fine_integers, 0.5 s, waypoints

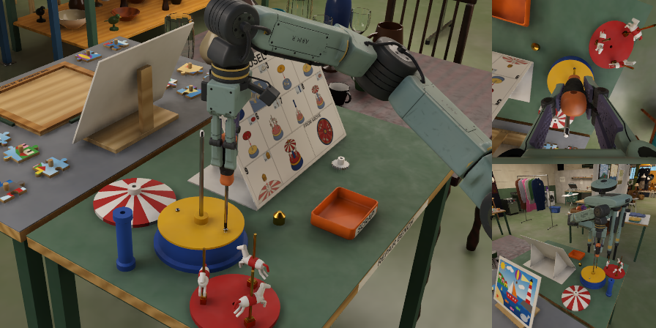R 669 276 230, -1 0 -100, -38 92 0, 31. Base. Camera -20 1034 835, 55 -65 -52, -74 -67 4
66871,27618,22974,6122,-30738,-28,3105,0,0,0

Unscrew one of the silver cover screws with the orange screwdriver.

66620,27619,23082,-11155,-29321,-34,2163,-3,3,2
